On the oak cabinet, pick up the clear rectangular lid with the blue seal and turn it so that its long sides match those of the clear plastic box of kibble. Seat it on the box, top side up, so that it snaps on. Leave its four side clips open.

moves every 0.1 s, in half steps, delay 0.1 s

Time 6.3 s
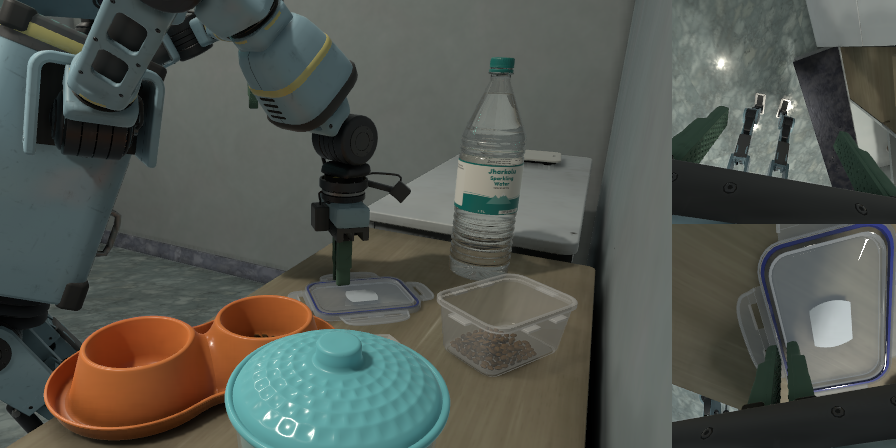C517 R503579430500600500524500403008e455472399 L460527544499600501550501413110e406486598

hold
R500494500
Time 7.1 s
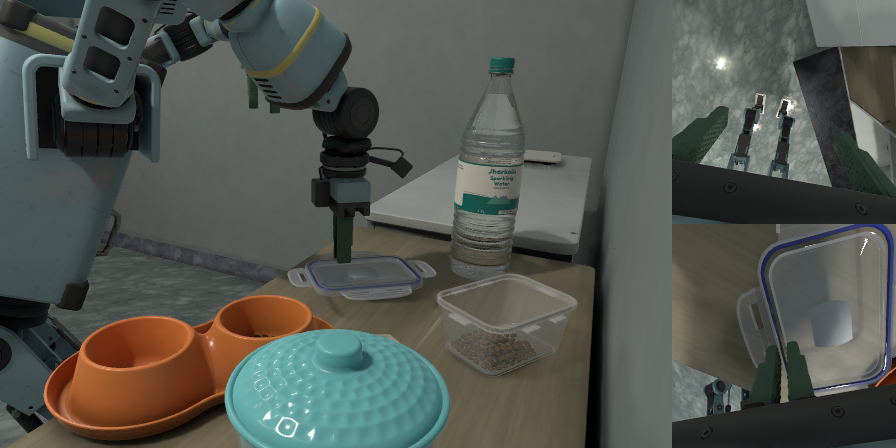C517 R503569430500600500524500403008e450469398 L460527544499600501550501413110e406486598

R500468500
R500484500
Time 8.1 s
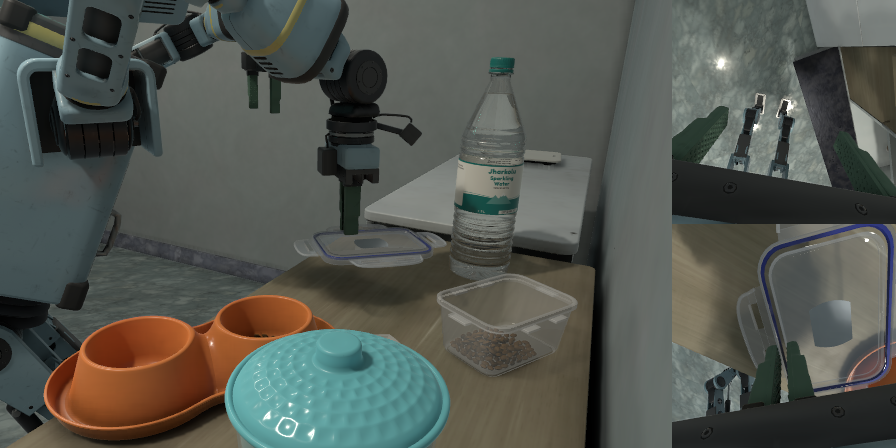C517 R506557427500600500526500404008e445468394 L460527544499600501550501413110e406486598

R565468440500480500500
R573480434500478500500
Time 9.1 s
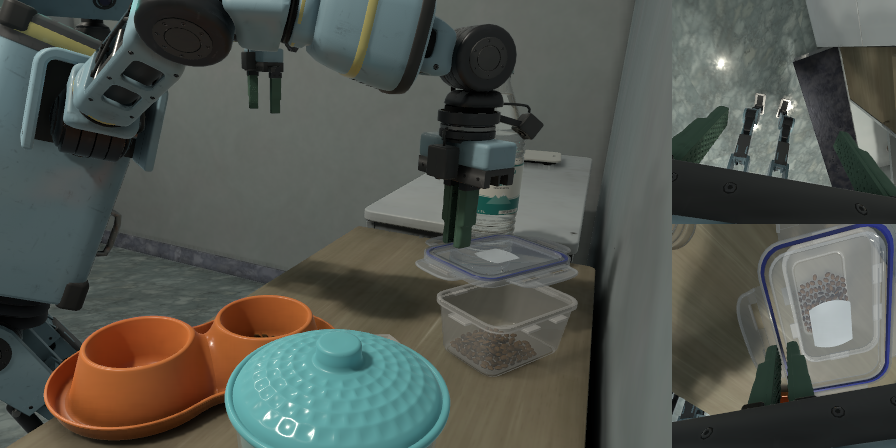C517 R537552398500600500551500414008e461485393 L460527544499600501550501413110e406486598

hold
hold
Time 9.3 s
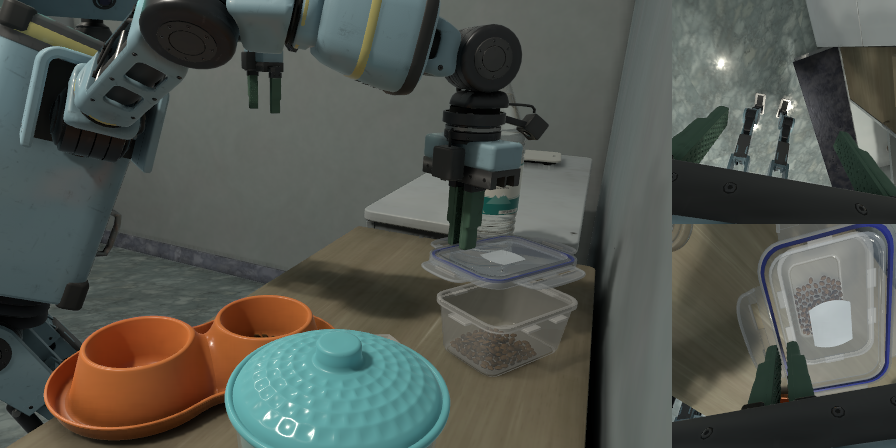C517 R538552398500600500552500414008e462486393 L460527544499600501550501413110e406486598

hold
R499510496498500494500
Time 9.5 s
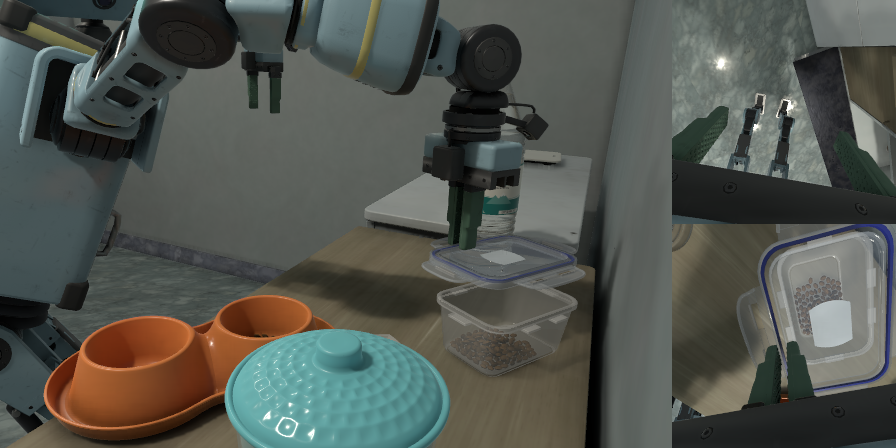C517 R538552398500600500552500414008e462486393 L460527544499600501550501413110e406486598

R500522490497500490500
R500536490496500488500
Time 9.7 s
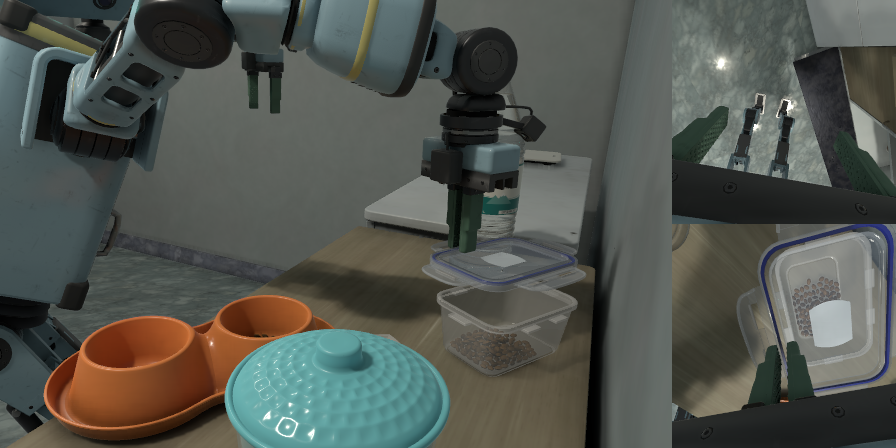C517 R538554397503600499552497414008e461486392 L460527544499600501550501413110e406486598

R501542494496500488500
R500534497497500492500
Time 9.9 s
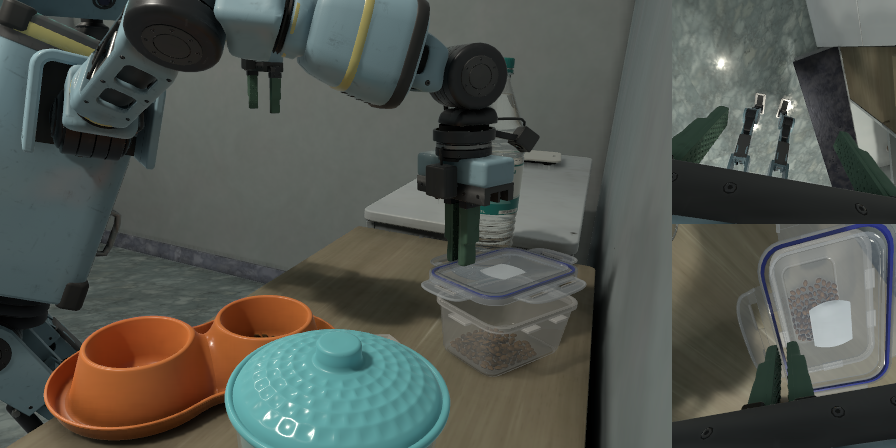C517 R538558396508600497552493415008e459487390 L460527544499600501550501413110e406486598

R502522499
R507510499
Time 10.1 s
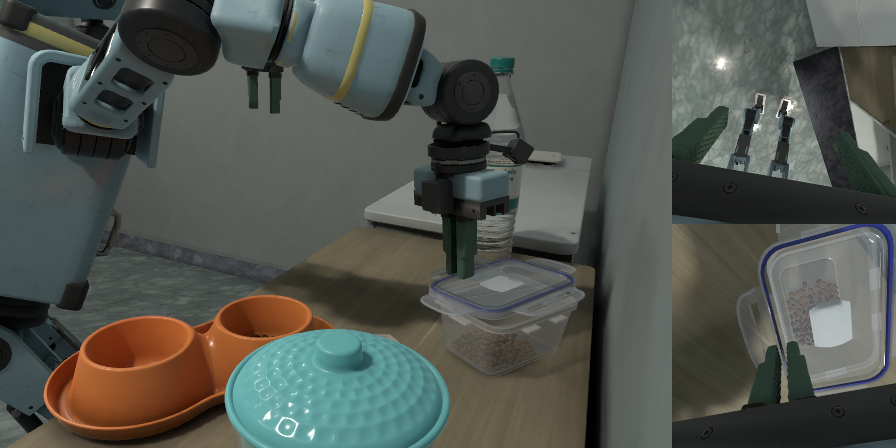C517 R538562396510599496552492415008e459487389 L460527544499600501550501413110e406486598

R513504497
R513502497
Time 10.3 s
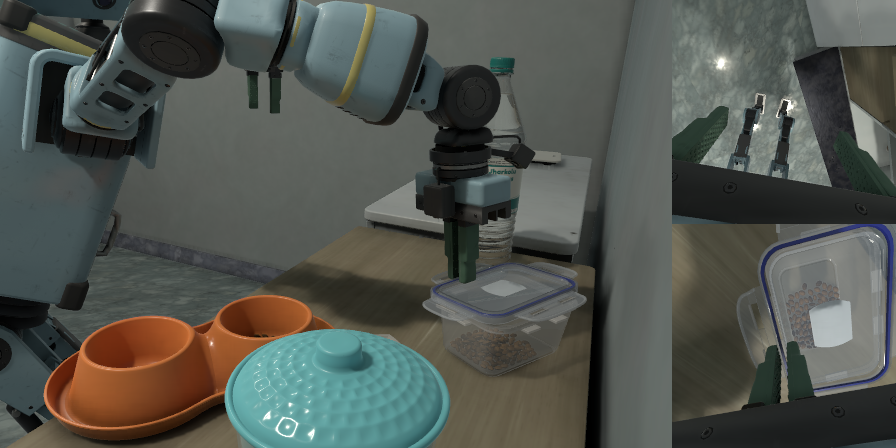C517 R539563396510599496552492415008e459488389 L460527544499600501550501413110e406486598

R512502498501500502500
R507502499502500506500
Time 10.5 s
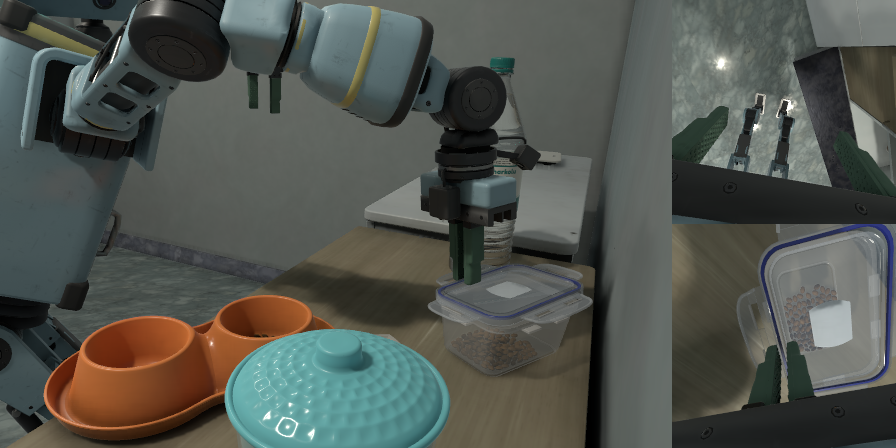C517 R541563395509599496552492415008e461489390 L460527544499600501550501413110e406486598

R504504499505500509500
R502504499506500511500
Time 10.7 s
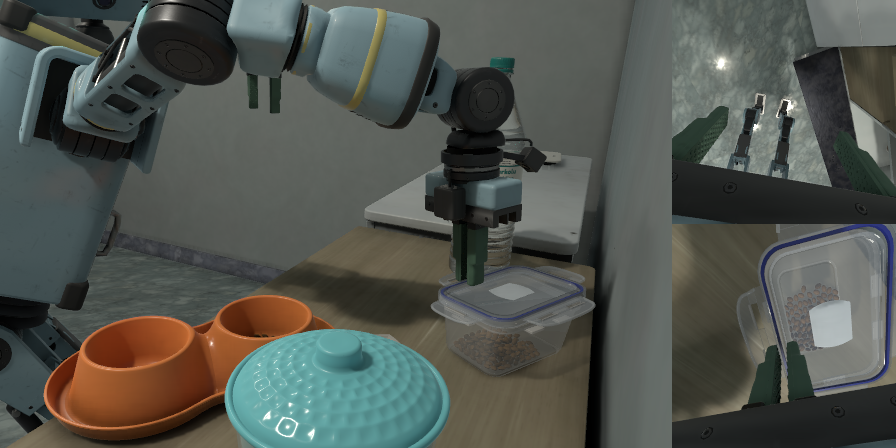C517 R541563395506600497552494415008e462490391 L460527544499600501550501413110e406486598

R500504500505500509500
R498506501502500506500
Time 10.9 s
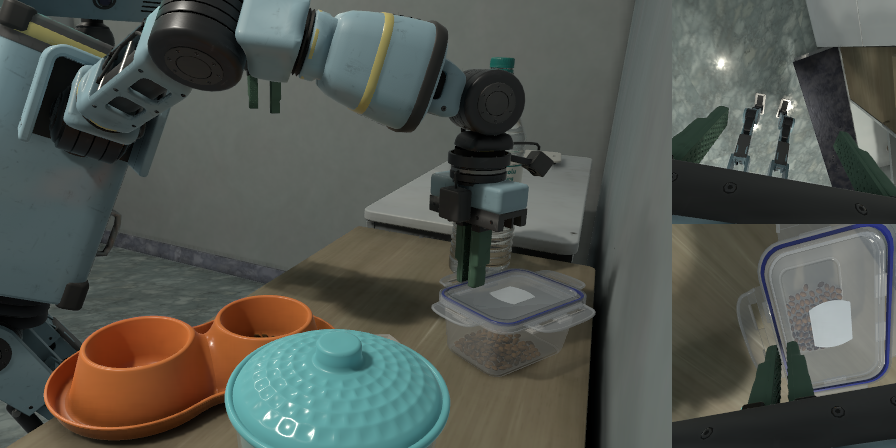C517 R541564395502600500552499414008e464491392 L460527544499600501550501413110e406486598

R500506500
R500506500
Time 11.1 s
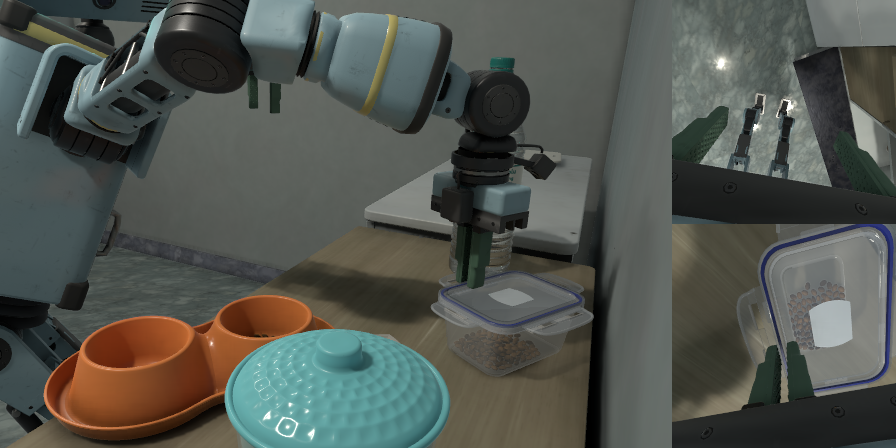C517 R541564395500600500552500414008e466492393 L460527544499600501550501413110e406486598

hold
hold
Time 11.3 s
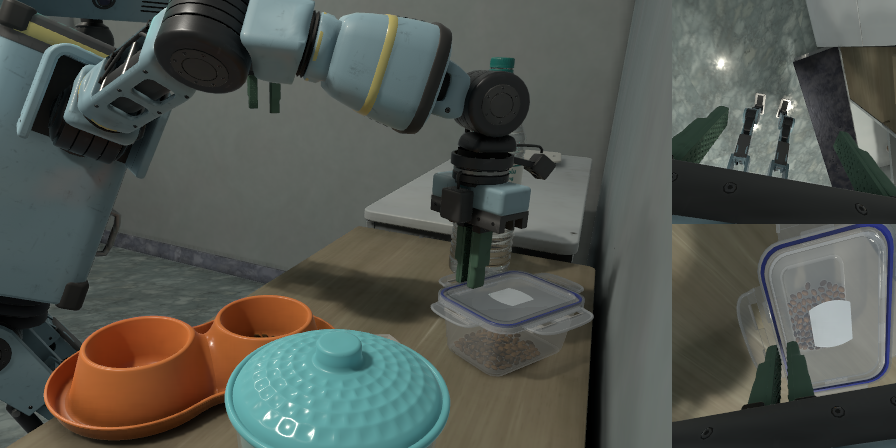C517 R541564395500600500552500414008e466492393 L460527544500600501550501413110e406486598

R502510499501500502500
R500512500
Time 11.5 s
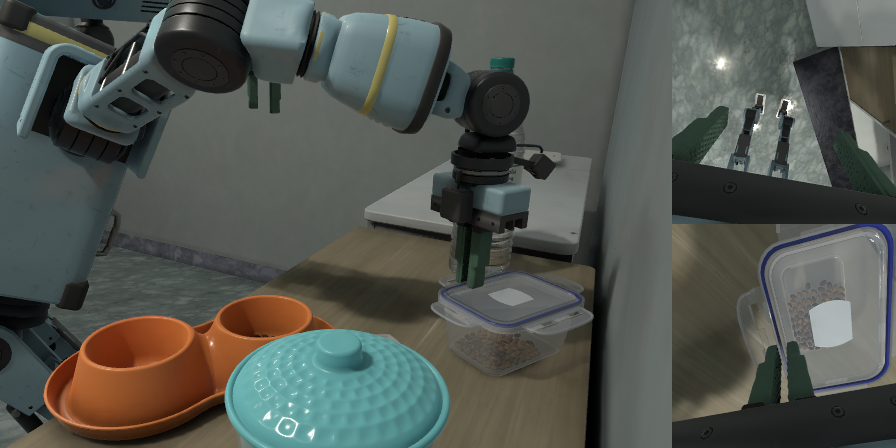C517 R541564395500600500552500414008e466492393 L460527544499600501550501413110e406486598

R500514500
hold
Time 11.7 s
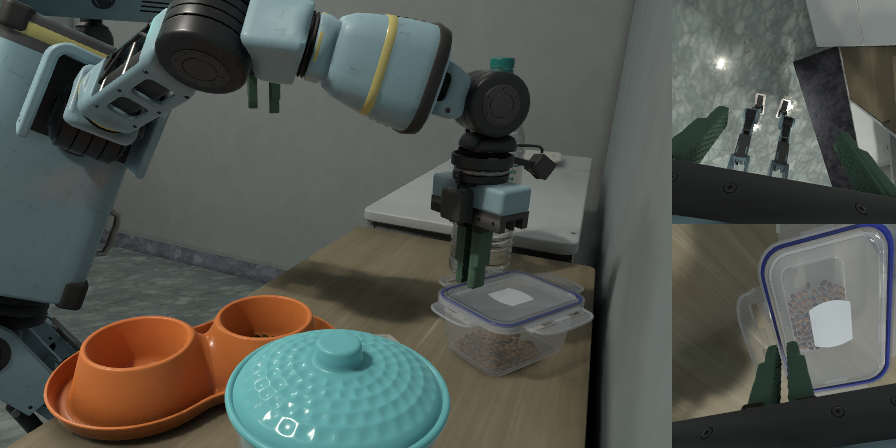C517 R541564395500600500552500414008e466492393 L459526544500600501550501413110e406486598

hold
R500508500
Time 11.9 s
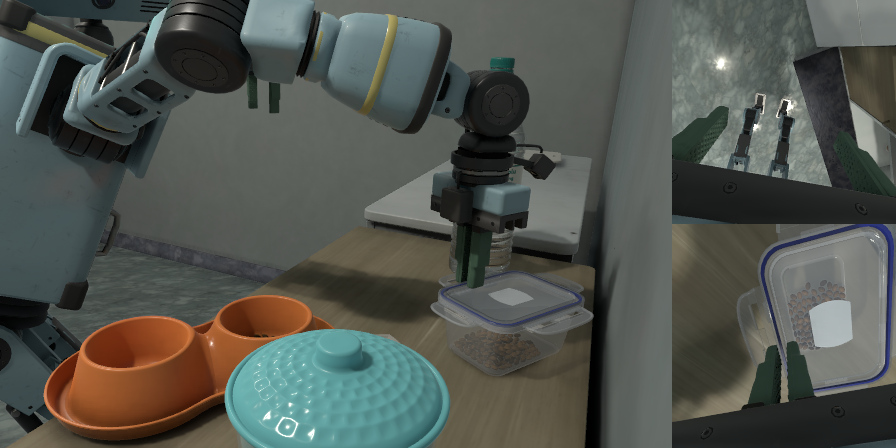C517 R541564395500600500552500414008e466492393 L459527544500600501550501413110e406486598

R500504500501500502510
R500504500501500502508
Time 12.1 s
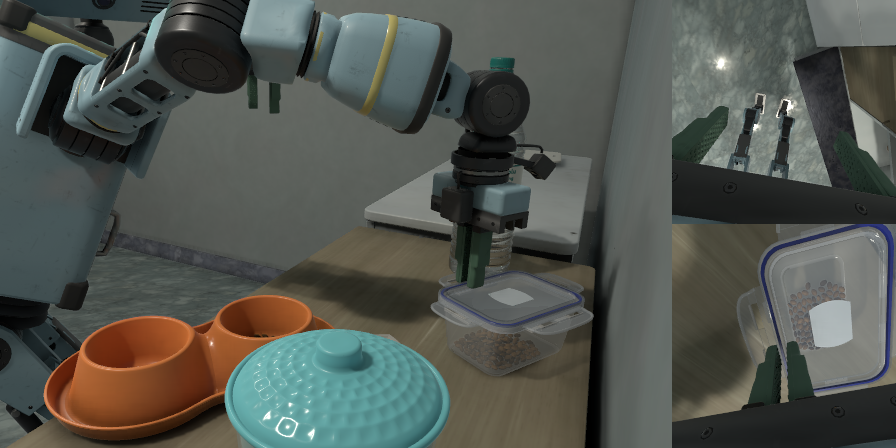C517 R541564395500600500552500414009e466492393 L460527544499600501550501413110e406486598

R500504500500500500500
hold
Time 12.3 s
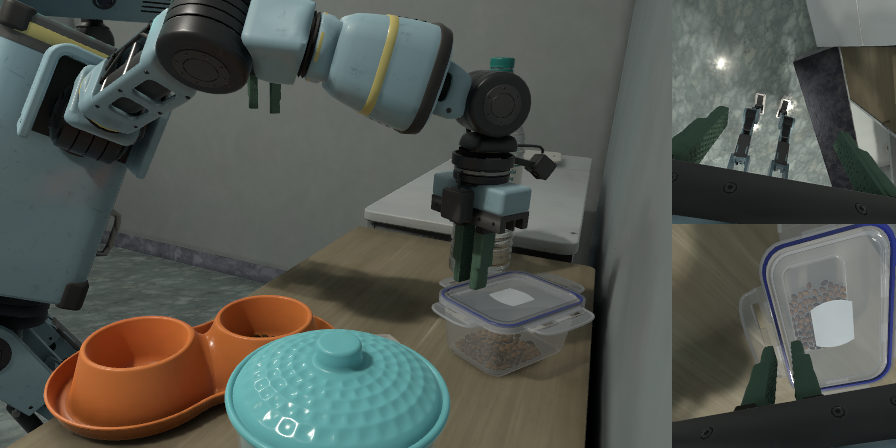C517 R541564395500600500552500414016e466492393 L460527544499600501550501413110e406486598

R500502500
R500496500
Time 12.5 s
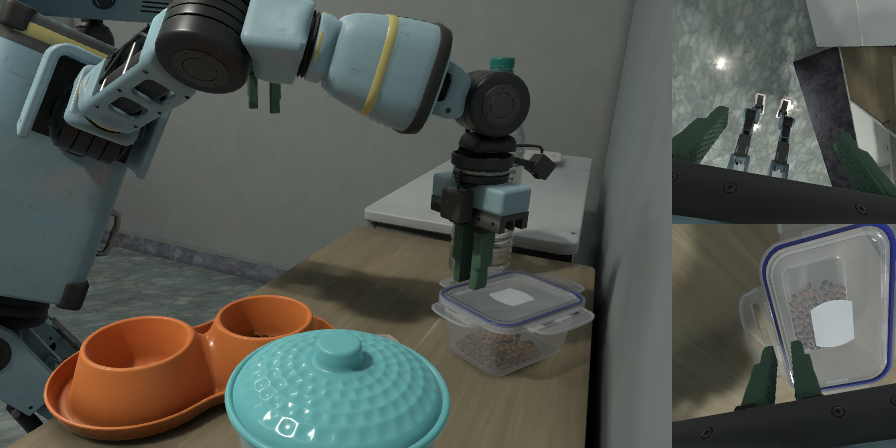C517 R541564395500600500552500414016e466492393 L460527544499600501550501413110e406486598

R500486500
R500476500
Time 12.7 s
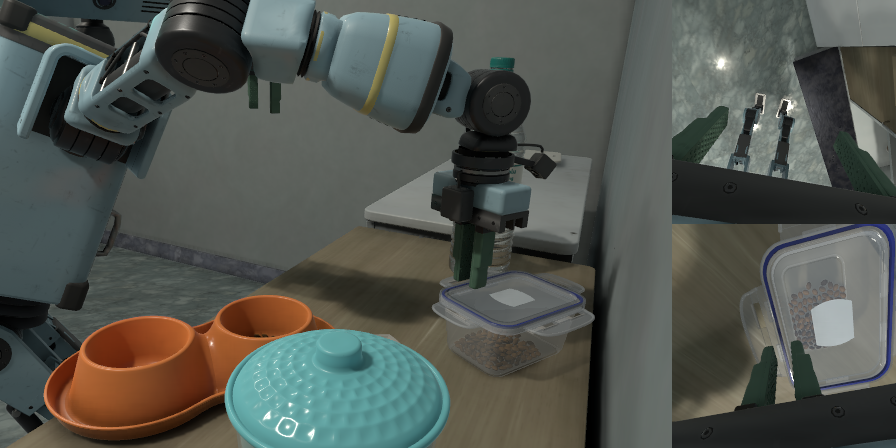C517 R541563395500600500552500414016e466492393 L460527544499600501550501413110e406486598

R500472500
R500482500
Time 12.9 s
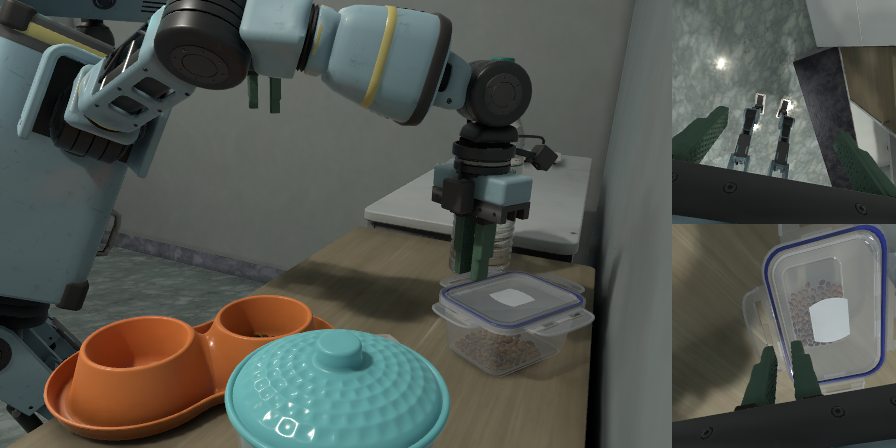C517 R541560395500600500552500414016e465491393 L460527544499600501550501413110e406486598

R500494500
hold
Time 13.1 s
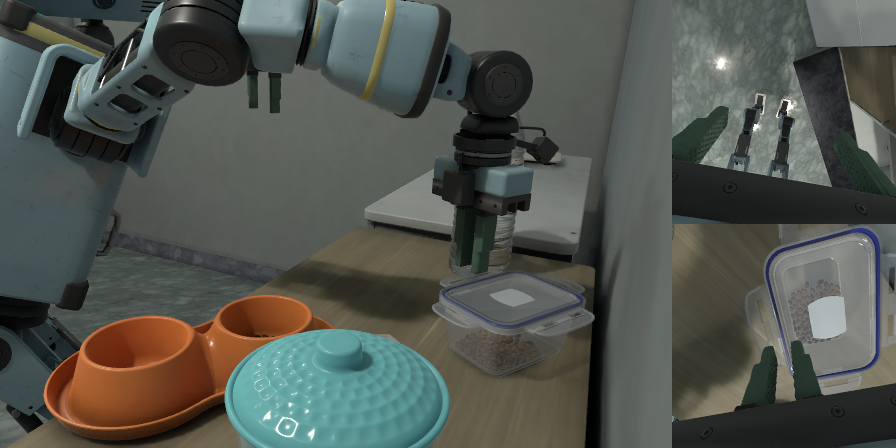C517 R541559395500600500552500414016e465490394 L460526544499600501550501413110e406486598

hold
R497486500500500500540
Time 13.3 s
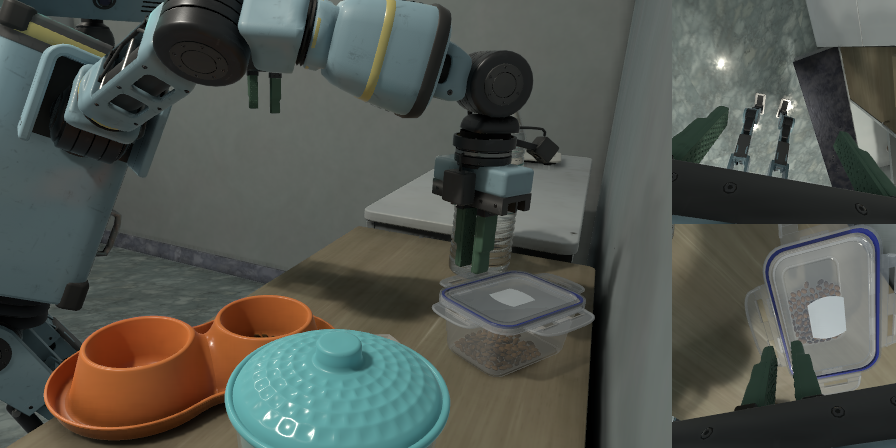C517 R541559395500600500552500414016e465490394 L460527544499600501550501413110e406486598

R494466502500500500540
R485442504500500500540
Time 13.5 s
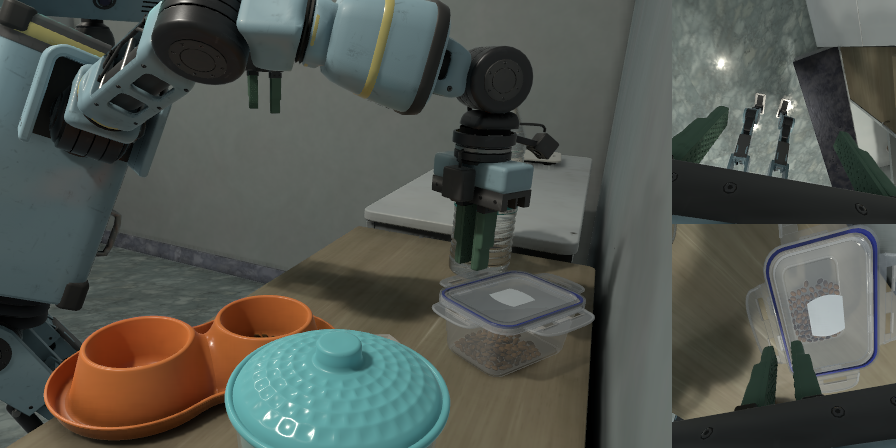C517 R541557395500600500552500414023e465490394 L460527544499600501550501413110e406486598

R475428504500500500540
R462422507500500500540
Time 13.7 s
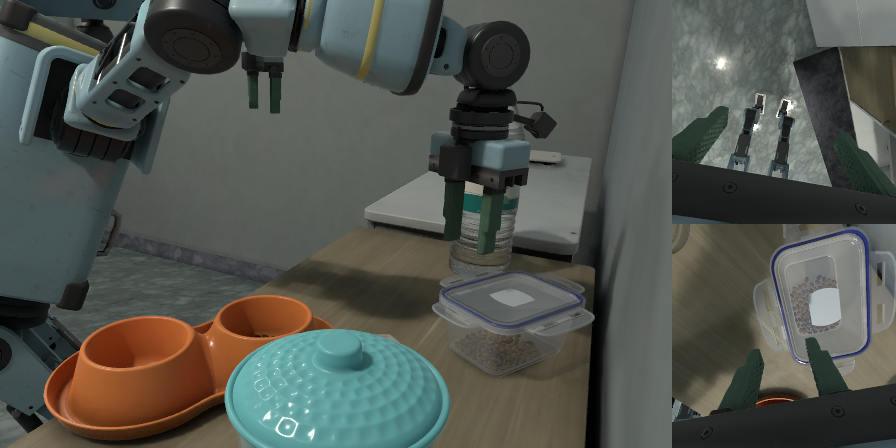C517 R539550396500600501552500414052e463487393 L460527544499600501550501413110e406486598

R452426510500500500540
R452438510500500500537
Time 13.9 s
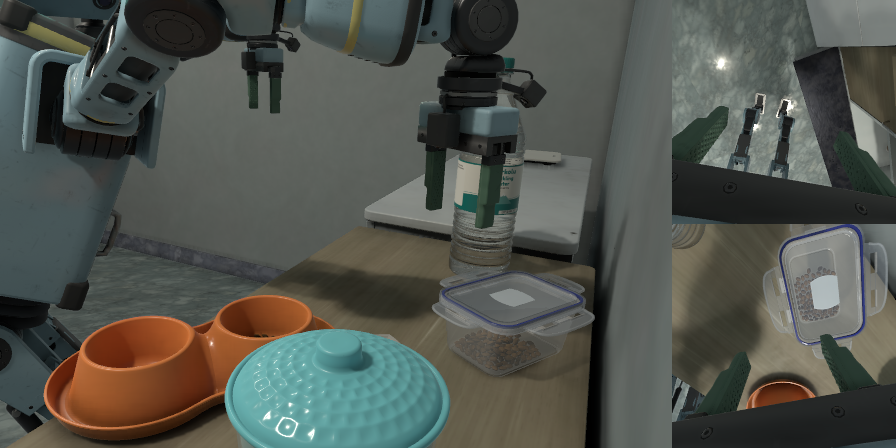C517 R534541397501600501552500414081e458483392 L460527544499600501550501413110e406486598

R458452511
R469470509
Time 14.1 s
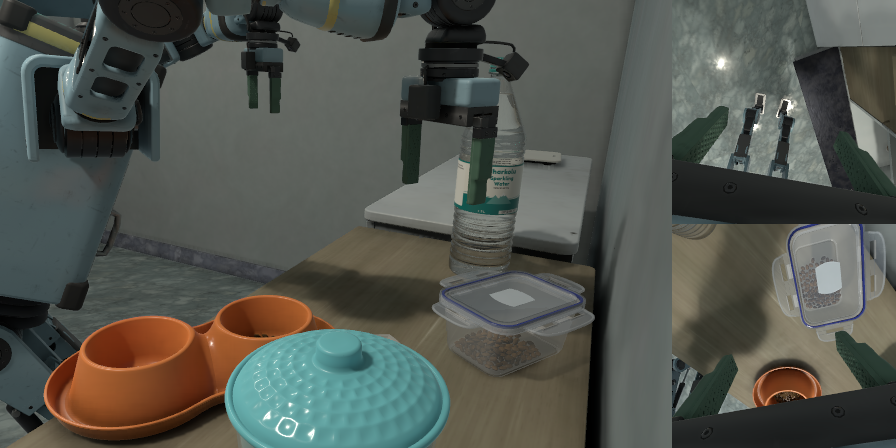C517 R529534398501600501552500414109e453479390 L460527544499600501550501413110e406486598

R481486505
R491496502
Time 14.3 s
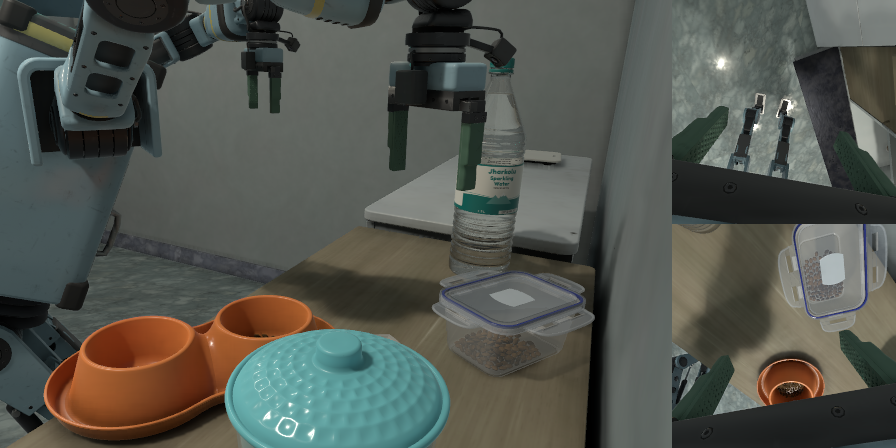C517 R526532399501600501552500414110e450477389 L460527544499600501550501413110e406486598

hold
hold
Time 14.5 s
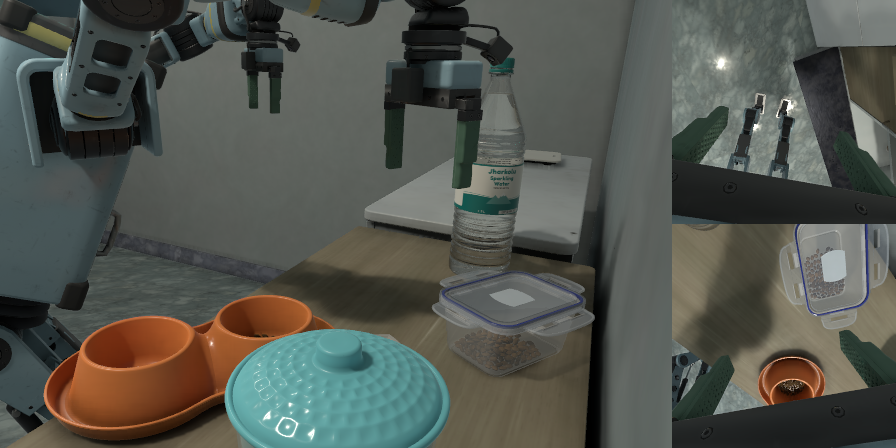C517 R526531399501600501552500414110e449477389 L460527544499600501550501413110e406486598

hold
hold
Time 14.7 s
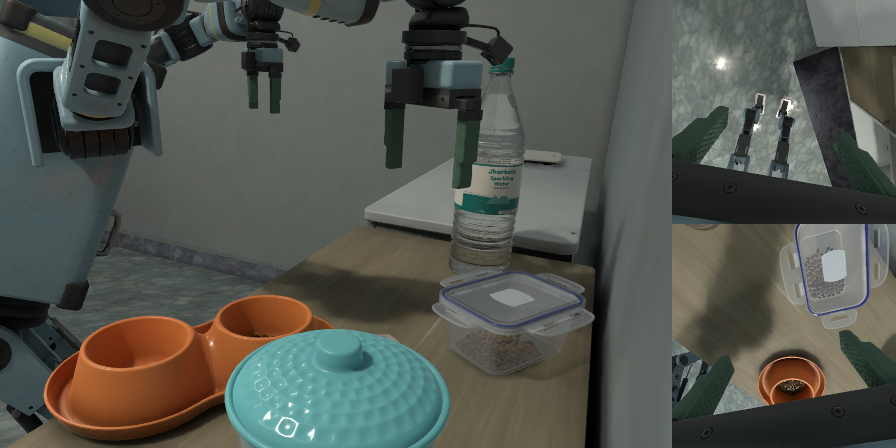C517 R526531399500600501552500414110e449477389 L460527544499600501550501413110e406486598

hold
hold
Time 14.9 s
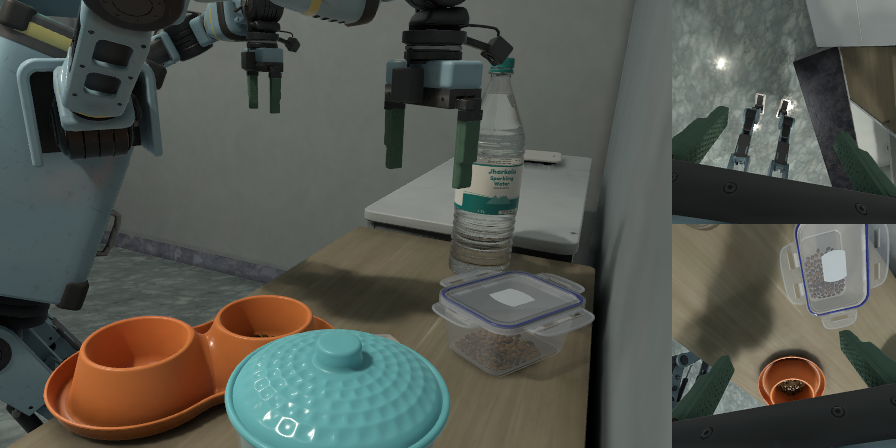C517 R526531399500600501552500414110e449477389 L460527544499600501550501413110e406486598

hold
hold
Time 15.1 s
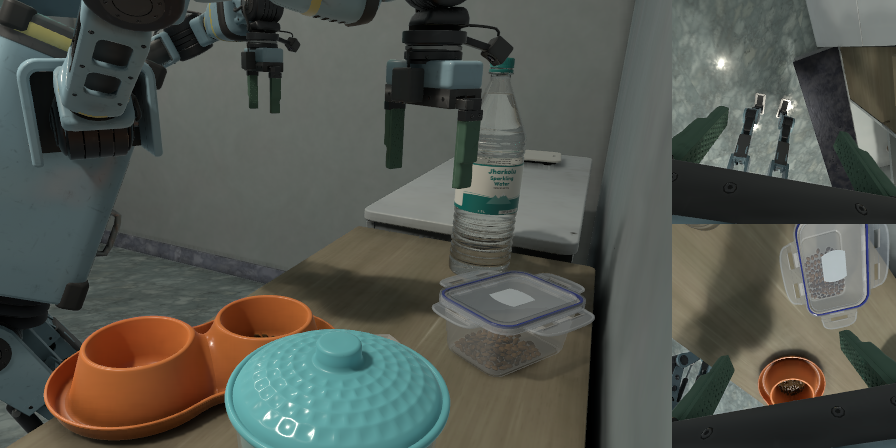C517 R526531399500600501552500414110e449477389 L460527544499600501550501413110e406486598

hold
hold
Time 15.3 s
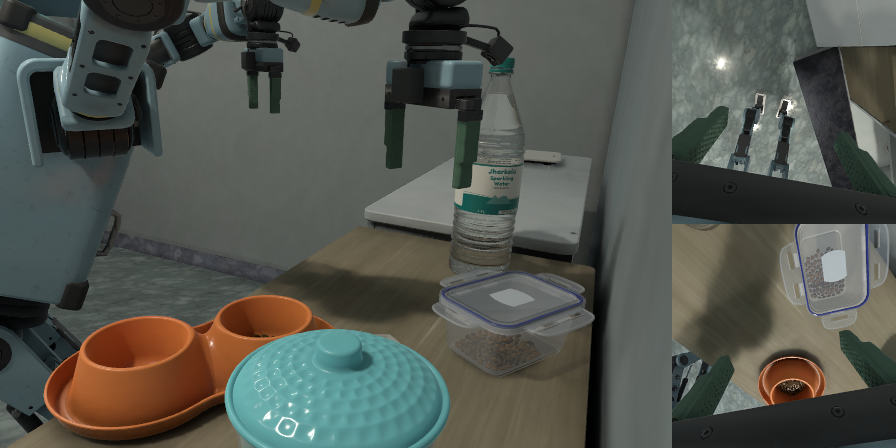C517 R526531399500600501552500414110e449477389 L460527544499600501550501413110e406486598

hold
hold
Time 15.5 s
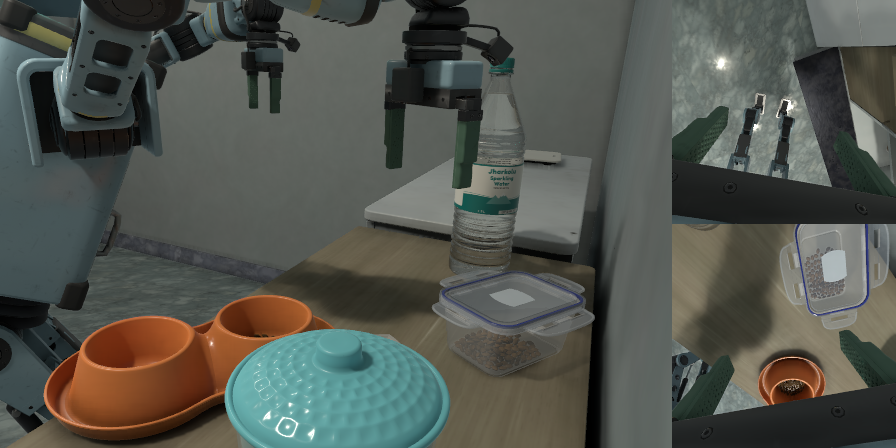C517 R526531399500600501552500414110e449477389 L460527544499600501550501413110e406486598

hold
hold
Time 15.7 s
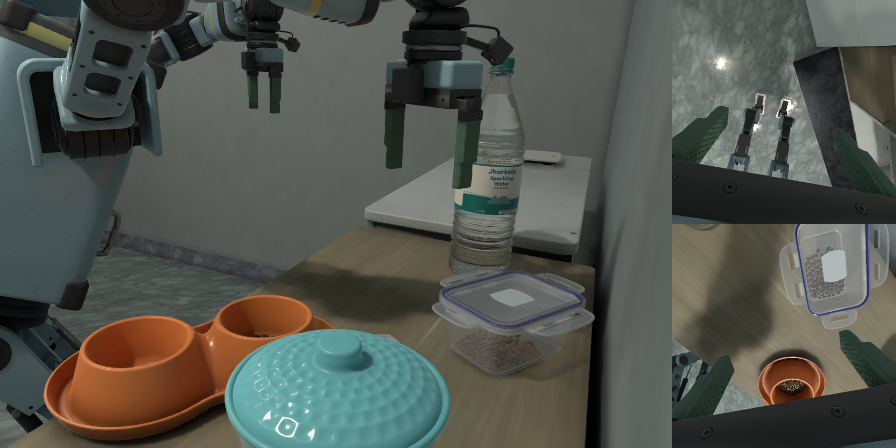C517 R526531399500600501552500414110e449477389 L460527544499600501550501413110e406486598

hold
hold
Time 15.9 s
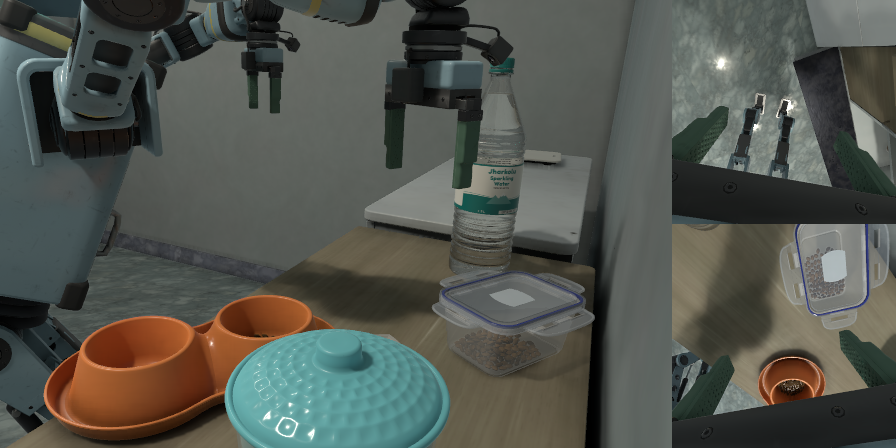C517 R526531399500600501552500414110e449477389 L460527544499600501550501413110e406486598

done
